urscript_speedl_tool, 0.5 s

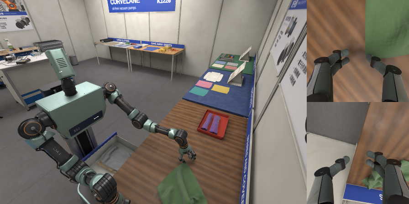R -147 798 235, 23 96 -16, 26 10 96, 40, tips 0 -29 146, 12 28 147, -12 28 147. L 238 890 596, 30 95 -8, -93 27 -26, 40, tips 0 29 146, 12 -28 146, -12 -28 146. Base. Camera 1716, -1 55 84, 100 2 0

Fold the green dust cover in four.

speedl(in_tool([0.000, 0.000, 0.000, 0.00, 0.00, 0.00]), a=5) # right
rq_move(175) # right
set_thumb([0.000, 0.000, 0.000]) # right
set_index([0.000, 0.000, 0.000]) # right
set_middle([0.000, 0.000, 0.000]) # right
speedl(in_tool([-0.051, 0.009, -0.012, 0.00, 0.00, 0.00]), a=5) # left
rq_move(170) # left
set_thumb([0.000, 0.000, 0.000]) # left
set_index([0.000, 0.000, 0.000]) # left
set_middle([0.000, 0.000, 0.000]) # left
set_base([0.000, 0.000, 0.000])
